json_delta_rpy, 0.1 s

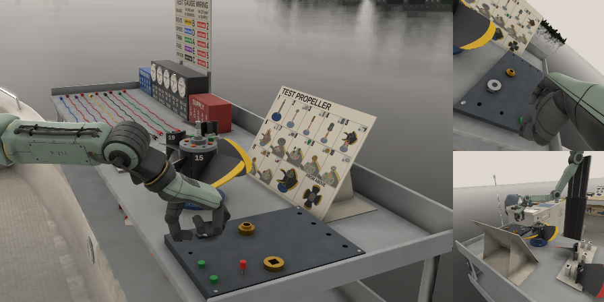R 647 -360 960, 7 0 -100, 98 -19 7, 13, tips 22 34 129, 23 79 131, 8 53 90, -13 48 79. Base. Camera 286 -1185 1466, 43 84 -33, 89 -45 1

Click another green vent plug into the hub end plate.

{"arm": {"position": {"x": -0.8, "y": -3.5, "z": -13.7}, "rotation": {"roll": 0.1, "pitch": 0.1, "yaw": -1.0}}}
